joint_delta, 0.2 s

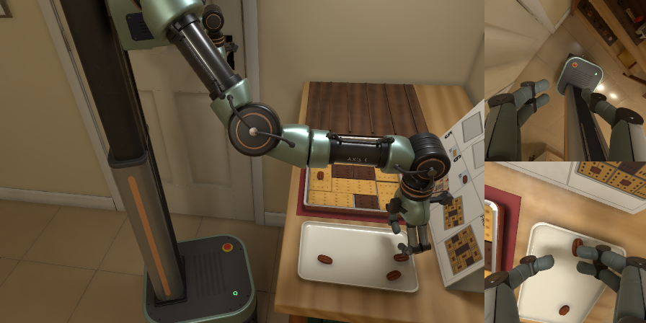R joints 25 31 58 28 -86 73, 511 -505 43, 0 0 -100, 2 -100 0, 28, tips 0 -23 129, 12 22 131, -12 22 131. L joints -41 4 141 3 -100 113, 201 242 97, 0 0 -100, 34 -94 0, 45, tips 0 32 145, 12 -30 146, -12 -30 146. Torso joints 916. Base. Camera 116 -1000 728, 9 78 -62, 98 -16 -6

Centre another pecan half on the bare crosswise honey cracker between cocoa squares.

R484497541495482521501t500500500i500500500m500500500 L492569497556517554501i500500500m500500500 B502488493
